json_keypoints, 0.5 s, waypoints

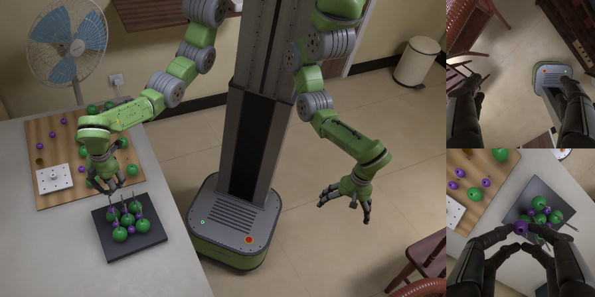R 583 -288 1001, -1 0 -100, 6 100 0, 20, tips 18 -18 146, 18 18 147, -18 7 143, -18 -8 143. L 334 411 987, 0 0 -100, 0 -100 0, 126, tips 18 74 147, 18 -74 147, -18 -74 147, -18 74 147. Base. Camera 1145 232 1993, -65 -19 -74, -37 93 8
{"right": {"points": [583.7, -287.7, 1121.2, 581.5, -308.3, 1001.3, 584.0, -268.1, 1001.1], "thumb": [18.4, -18.0, 146.4], "index": [18.4, 18.2, 146.6], "middle": [-18.4, 7.4, 143.2], "ring": [-18.4, -7.7, 143.2]}, "left": {"points": [334.0, 411.1, 1107.2, 333.6, 338.2, 987.0, 333.8, 484.3, 987.3], "thumb": [18.4, 74.0, 146.6], "index": [18.4, -74.1, 146.5], "middle": [-18.4, -74.1, 146.5], "ring": [-18.4, 74.1, 146.5]}, "base": [0.0, 0.0, 0.000]}

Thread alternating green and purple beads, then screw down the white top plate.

{"right": {"points": [612.6, -221.5, 1118.9, 613.5, -234.5, 998.9, 611.8, -209.0, 998.9], "thumb": [18.4, -10.6, 143.9], "index": [18.4, 7.4, 142.8], "middle": [-18.4, 6.9, 143.0], "ring": [-18.4, -7.1, 143.0]}, "left": {"points": [334.0, 411.4, 1107.0, 333.9, 338.4, 986.9, 334.0, 484.5, 987.1]}, "base": [0.0, 0.2, 0.000]}
